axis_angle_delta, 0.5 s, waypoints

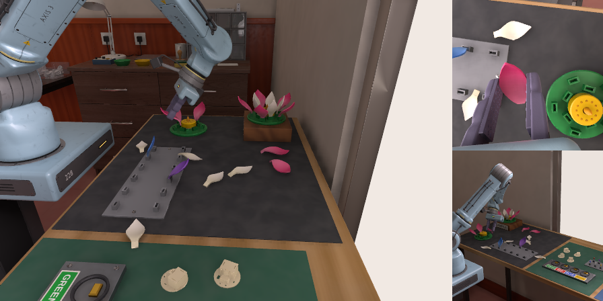R 411 91 88, -56 -18 -81, -34 94 2, 27. Camera 609 -618 324, -6 90 -44, 100 7 0

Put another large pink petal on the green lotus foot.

position: -2.6 5.5 -1.3; rotation: -0.25 0.58 0.78 13.4; gripper: 1.8
